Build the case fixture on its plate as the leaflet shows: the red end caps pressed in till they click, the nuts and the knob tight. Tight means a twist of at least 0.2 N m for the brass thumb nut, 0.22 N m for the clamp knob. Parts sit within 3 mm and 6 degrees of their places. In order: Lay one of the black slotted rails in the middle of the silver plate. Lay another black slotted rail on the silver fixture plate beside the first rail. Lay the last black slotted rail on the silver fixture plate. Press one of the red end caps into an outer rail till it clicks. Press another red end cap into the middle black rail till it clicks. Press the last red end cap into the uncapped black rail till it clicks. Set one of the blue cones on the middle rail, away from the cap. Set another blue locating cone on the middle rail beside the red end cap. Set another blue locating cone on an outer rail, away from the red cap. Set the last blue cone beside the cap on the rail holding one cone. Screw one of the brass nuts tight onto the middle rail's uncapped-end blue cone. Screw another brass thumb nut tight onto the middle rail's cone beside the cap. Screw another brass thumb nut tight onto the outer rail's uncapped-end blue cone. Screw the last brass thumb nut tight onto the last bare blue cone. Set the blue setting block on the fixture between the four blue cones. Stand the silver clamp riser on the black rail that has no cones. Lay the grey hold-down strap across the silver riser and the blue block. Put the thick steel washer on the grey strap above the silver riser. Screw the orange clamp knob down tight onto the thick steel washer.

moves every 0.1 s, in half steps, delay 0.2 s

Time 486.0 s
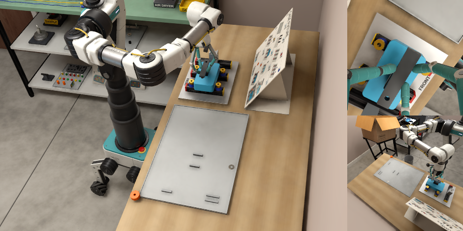C546 R506809610501600500404501527029t500477699i518509698m483510698e459738531

R518498623e553494598
R513498599e538490580
R507498569e523492553
R502498537e511500526
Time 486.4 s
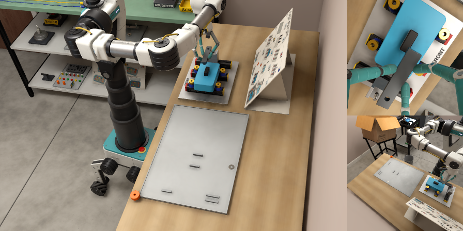C546 R509809632500600500404500527029t500478699i518510699m483511699e471738549

hold
R499498504
hold
hold
